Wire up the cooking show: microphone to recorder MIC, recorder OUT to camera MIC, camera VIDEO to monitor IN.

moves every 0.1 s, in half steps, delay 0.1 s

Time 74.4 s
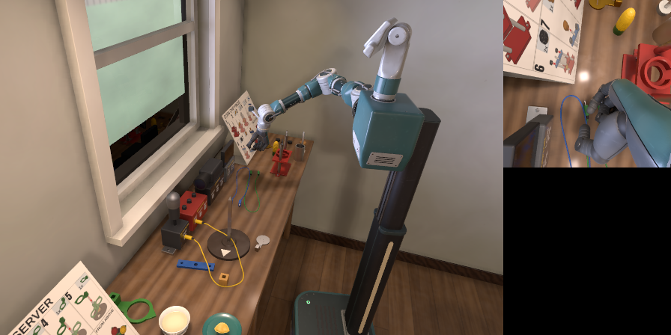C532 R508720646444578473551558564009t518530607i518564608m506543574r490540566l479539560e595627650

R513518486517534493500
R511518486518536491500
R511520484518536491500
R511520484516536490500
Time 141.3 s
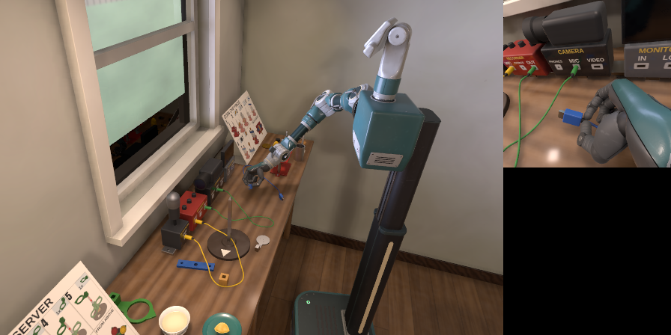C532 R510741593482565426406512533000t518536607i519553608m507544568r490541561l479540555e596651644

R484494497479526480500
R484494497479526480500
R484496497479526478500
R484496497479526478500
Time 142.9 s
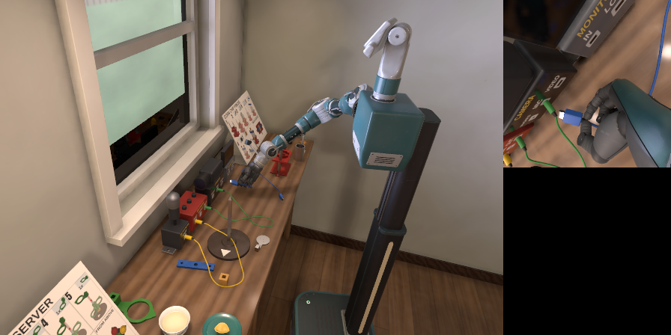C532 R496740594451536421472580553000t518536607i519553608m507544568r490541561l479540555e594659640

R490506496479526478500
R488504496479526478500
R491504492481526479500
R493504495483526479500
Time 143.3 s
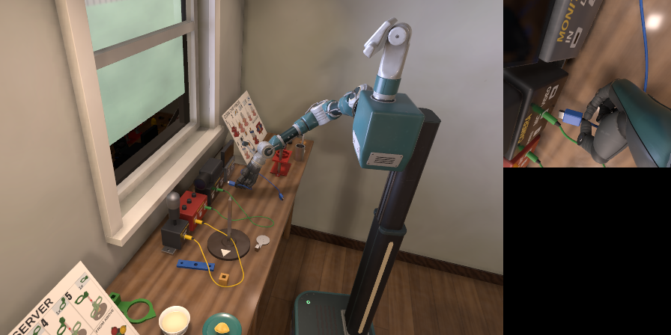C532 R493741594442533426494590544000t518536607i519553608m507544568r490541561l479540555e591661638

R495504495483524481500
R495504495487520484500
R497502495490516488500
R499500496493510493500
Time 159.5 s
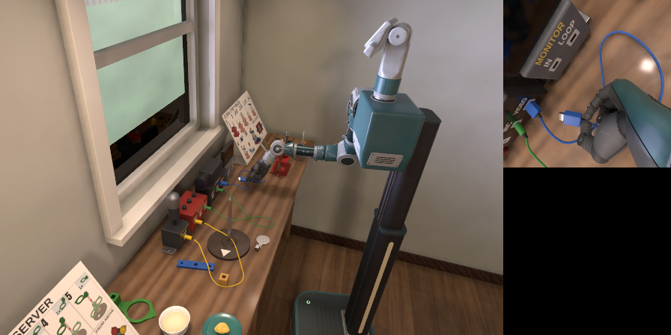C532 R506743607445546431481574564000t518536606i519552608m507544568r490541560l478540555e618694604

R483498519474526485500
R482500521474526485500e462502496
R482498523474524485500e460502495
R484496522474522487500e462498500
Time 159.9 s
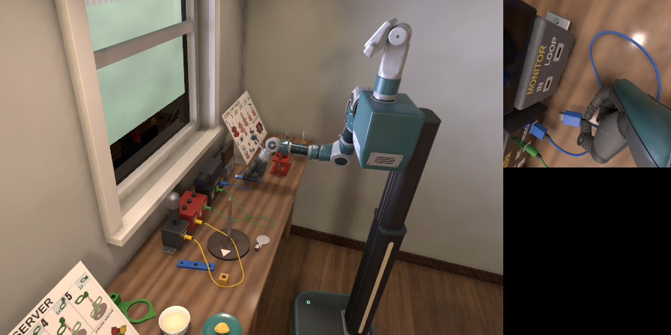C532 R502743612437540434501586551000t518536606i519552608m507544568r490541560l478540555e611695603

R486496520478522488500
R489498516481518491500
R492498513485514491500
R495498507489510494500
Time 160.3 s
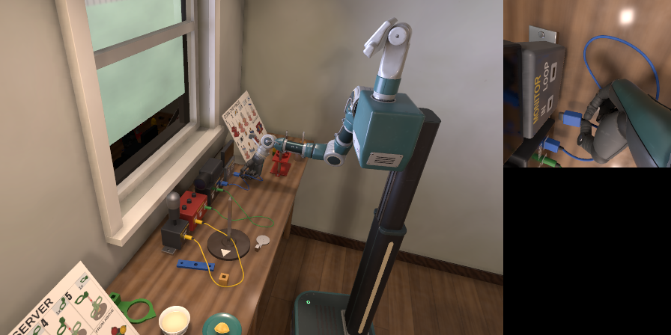C532 R498742616430535437515592536000t518536606i519552609m507544568r490541560l478540555e605695603

R497496504494506497500
hold
hold
hold
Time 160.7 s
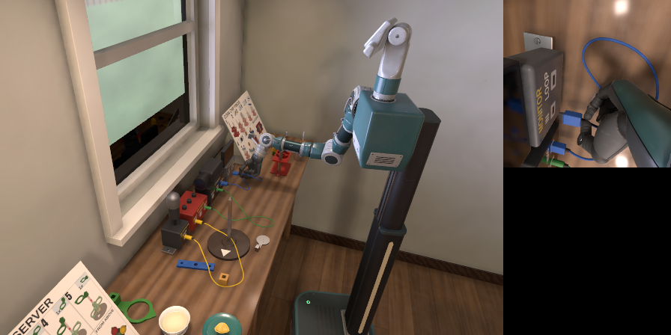C532 R497742617428534439519594530000t518536606i519552609m507544568r490541560l478540555e603694604

R494504501500502500500
R487508504498502498500
R485508504498502498500
R487504504
R489500502
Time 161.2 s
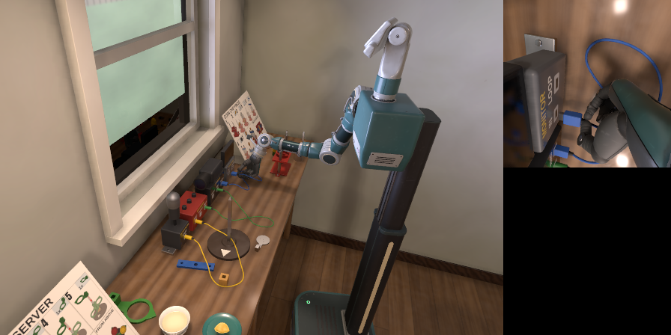C532 R495743618428534439520594529000t518536606i519552609m507544568r490541560l478540555e600694604

R491498503
R494498501
hold
hold
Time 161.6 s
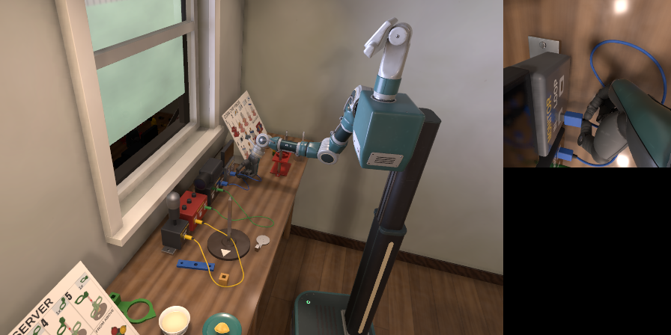C532 R493744619428534440520594529000t517536606i519553609m507544568r490541560l478540555e598693604

Rt501504499i501496498
Ri501495497m500500499l500500499
Rt501504498m500500498r500501499
Rm500500498r500501498l500501498
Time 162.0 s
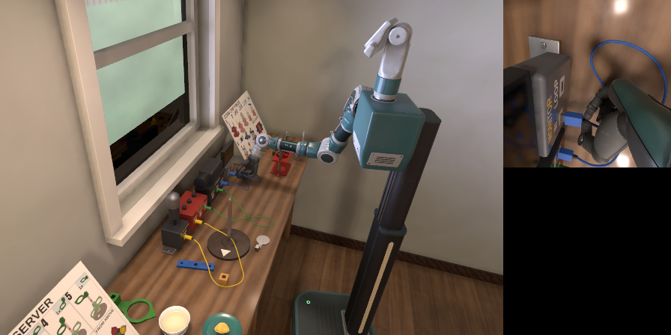C532 R493744619428534440520594529000t517536606i519553609m507544567r490541560l478540554e598693604

R496496499t501505498m500501498
R489494502r500501498
R485492504
R479490505
R477488504
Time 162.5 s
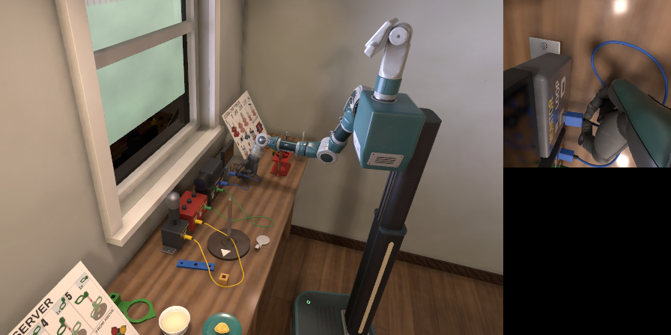C532 R493744619428535440521593529000t517537606i519554609m507545565r490542558l478541553e597693605

R473488506
R477492502
R477490504502502502500
R477492504
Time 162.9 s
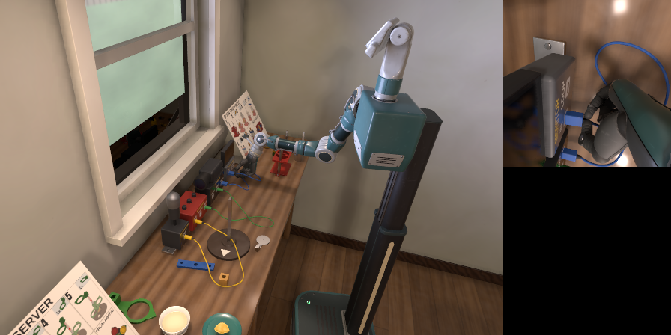C532 R492743620429535439521593529000t517537606i519554609m507545565r490543557l478541552e595692605

R477494502
hold
R477494502
R484496501
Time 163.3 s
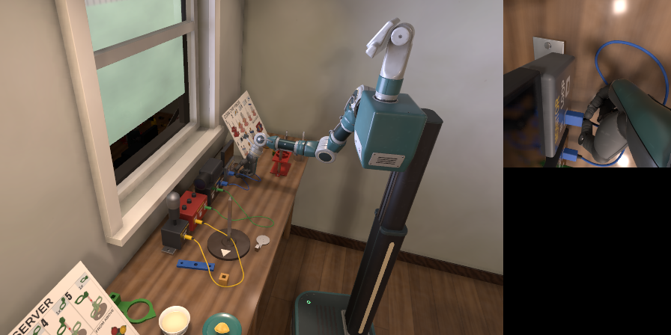C532 R491744619428535440522593529000t517537606i519554608m507545565r490543557l478541552e595692605

R494496501e499502496
R500498500
R507500497
R507500497
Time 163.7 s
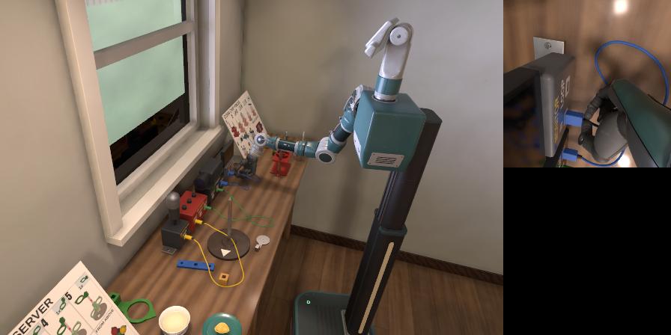C532 R491744619428535440521593529000t517537606i519554609m507545565r490543557l478541552e595693604

hold
Rt501504498
Ri501495497
Rt501503499i501496498m500499501r500499501l501499501
R505498497t500503499
Rt500501499i500500498m500499503r500500502l500500502
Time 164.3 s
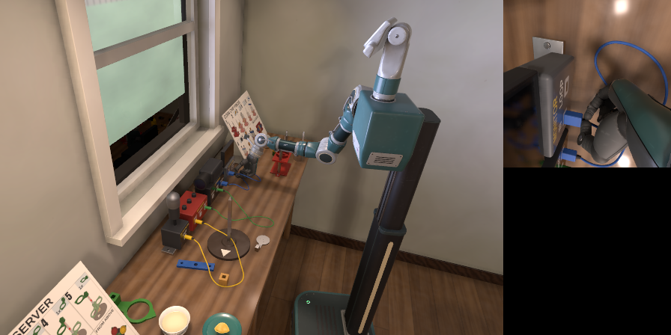C532 R492744619428535440521593529000t518536607i519553609m507545565r490542558l478541553e597693604

Rt500497500i499507499m499500506r500500504l500500502
Rt500494499i499511499m499500506r500499503l500499505
Rt500494500i499510500m500501504r500500502
Rt499496500m500500502r500500502l501499503
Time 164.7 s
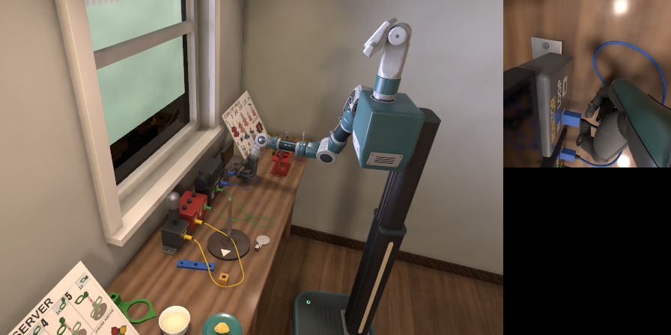C532 R492744619428535440521593529003t518533607i518558608m506544571r490541561l478540556e597693604

Rm500500502r500500502
Rr500500502l501500501
Rr500500502l500500501
hold
Rr500499501
Rr500499501
hold
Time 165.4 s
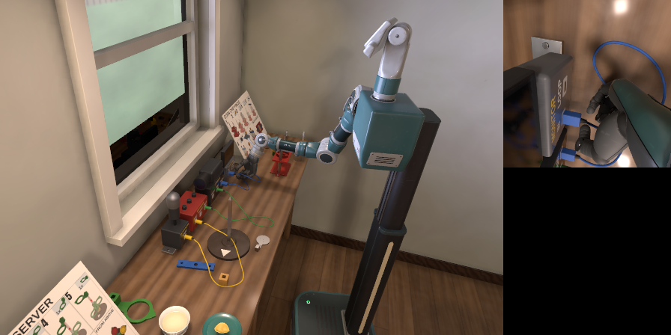C532 R492744619428535440521593529009t517530607i518564608m506544574r490540566l478539560e597693604

hold
R513486506
R522470514
R526446513
R522426502e524498514
R521412481e525500508
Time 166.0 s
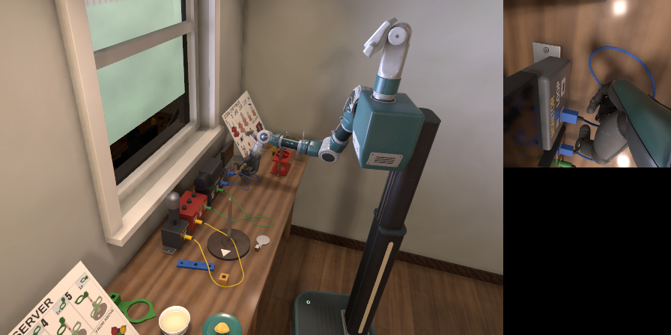C532 R495739621428535440521593529009t517530607i518564608m506544574r490540566l478539560e601692606

R526408466502498500500t500497500i499503500e530502505
R537410451508498499500t500492500i499508500e538500504
R545416447513500496500t498488501i498513500e540500503
R551428448519500495500t498488503i498513503e538500502
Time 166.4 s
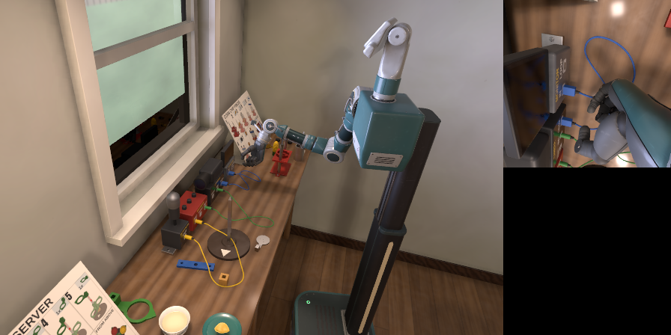C532 R500721616428536441521593531014t517526607i517567608m506544574r490540566l478539560e607693607

R549440451521500493500t498491503
R541452458519498493500
R532462469515498496500
R519480483509498497500
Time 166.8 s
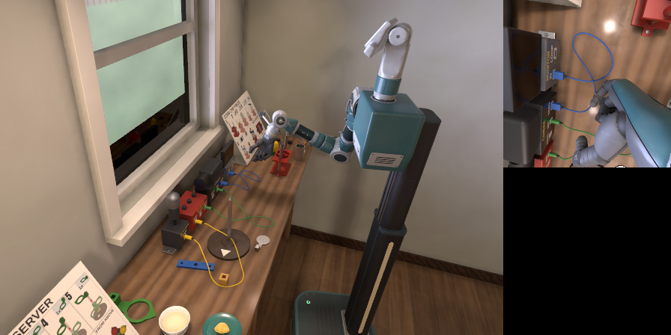C532 R510709607430547447525587543033t515514610i515580610m506544574r490540566l478539560e614693608

R508492491504500499500
hold
hold
hold
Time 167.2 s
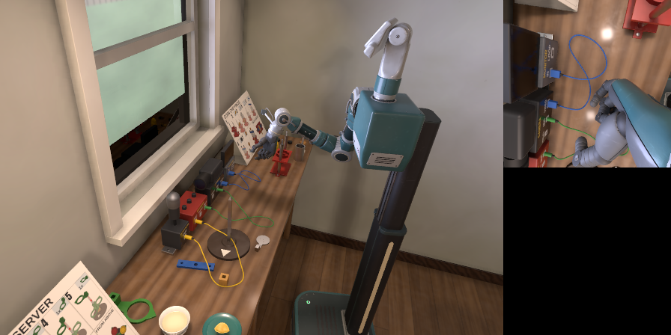C532 R512706606430550449526584547034t515513610i515580611m506544574r490540566l478539560e614692609

hold
hold
hold
hold
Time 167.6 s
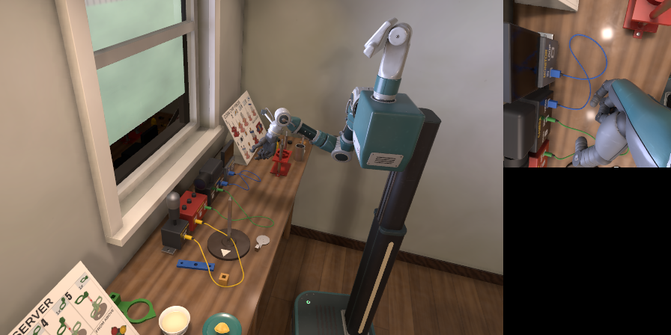C532 R512706606430550449526584547034t515513610i515580611m506544574r490540566l478539560e614692609

hold
hold
hold
hold
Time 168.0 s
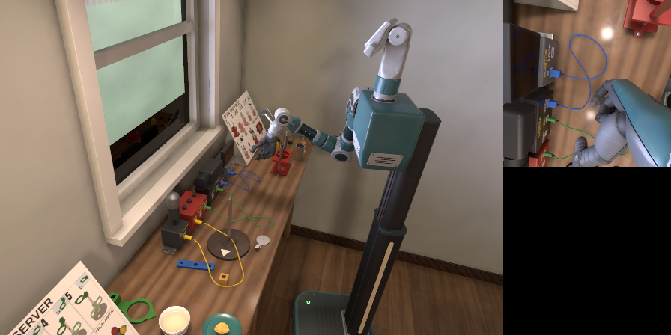C532 R512706606430550449526584547034t515513610i515580611m506544574r490540566l478539560e614692609

done
